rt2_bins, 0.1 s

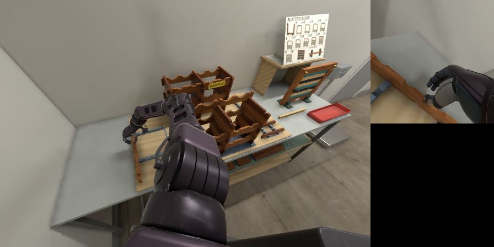R 436 -466 907, 0 1 -100, 87 50 1, 16, tips 13 25 104, 20 53 105, 5 54 105, -8 34 55, -18 33 50. Base. Head -80 47. Camera 64 -83 1528, 12 -67 -73, -99 -17 0

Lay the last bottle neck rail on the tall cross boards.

0 128 128 126 128 128 128 206 128 128 128 128 128 128 128 128 128 128 128 128 128 128 128 128 128 128 128 128
